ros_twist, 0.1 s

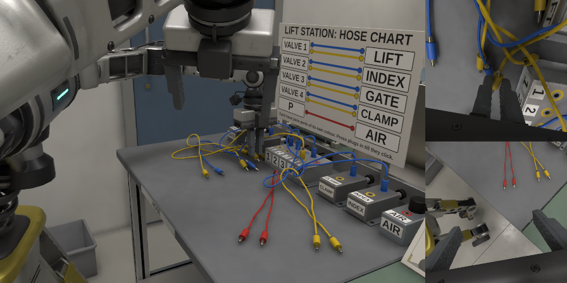R 358 -206 318, 10 51 -85, 96 -28 -5, 100. L 529 299 55, 2 -5 -100, 96 29 0, 12. Base. Camera 287 -673 431, 12 94 -33, 99 -12 0

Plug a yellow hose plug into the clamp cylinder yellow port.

right_twist: {linear: {x: 0.000, y: 0.000, z: 0.000}, angular: {x: 0.00, y: 0.00, z: 0.00}}
right_gripper: {position: 0.100}
left_twist: {linear: {x: 0.000, y: 0.000, z: 0.000}, angular: {x: 0.00, y: 0.00, z: 0.00}}
left_gripper: {position: 0.000}
cmd_vel: {linear: {x: 0.000, y: 0.000}, angular: {z: 0.00}}
